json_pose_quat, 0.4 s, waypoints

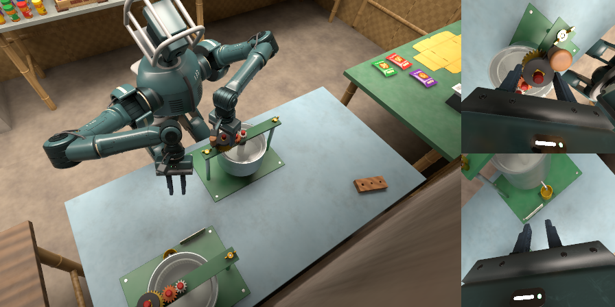R 426 -308 281, 36 -33 -87, -69 -73 -1, 29. L 380 -40 271, 0 0 -100, -99 -12 0, 62. Base. Camera 775 -474 1061, -35 42 -84, 73 69 5
{"right": {"position": [0.426, -0.308, 0.281], "rotation": [0.090, 0.899, -0.359, 0.235], "gripper": 0.029}, "left": {"position": [0.380, -0.040, 0.271], "rotation": [0.002, -0.750, 0.662, 0.002], "gripper": 0.062}, "base": [0.000, 0.000, 0.000]}

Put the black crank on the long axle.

{"left": {"position": [0.380, -0.040, 0.276], "rotation": [0.001, -0.750, 0.662, 0.001], "gripper": 0.069}}
